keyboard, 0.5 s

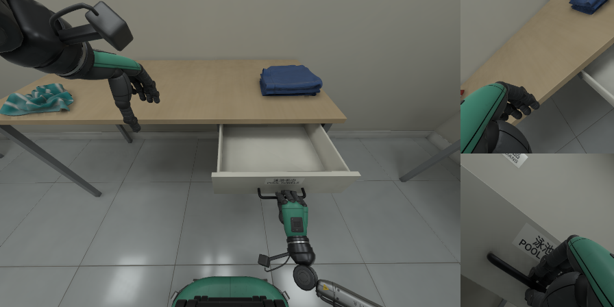R 175 508 242, 0 54 84, 1 -84 54, 1, tips 16 38 123, 23 54 127, 4 52 126, -13 57 122, -28 55 110. L -187 191 292, 1 100 9, -10 9 -99, 79, tips 15 1 125, 21 -94 126, 3 -94 125, -12 -95 122, -28 -95 107. Base. Head 0 35. Camera 1195, 0 75 66, 100 0 0

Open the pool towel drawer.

R> w1 z30 thumb 0 -18 1 index -1 17 0 middle 0 14 -1 ring 0 11 0 little 0 14 0 L> x1
